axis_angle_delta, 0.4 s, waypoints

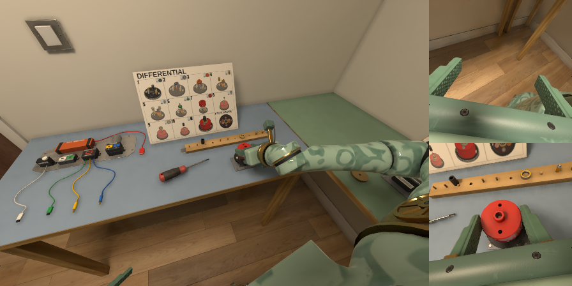R 471 -322 885, 79 -4 -62, -7 -100 -1, 57. L 290 134 698, 45 -73 -52, -82 -57 9, 110. Base. Camera 160 -37 1323, 63 -32 -71, -45 -89 0

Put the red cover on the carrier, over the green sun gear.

right position: 0.0 0.0 -1.1; gripper: 5.2
left position: 0.0 0.0 0.0
base: 0.0 0.0 0.0
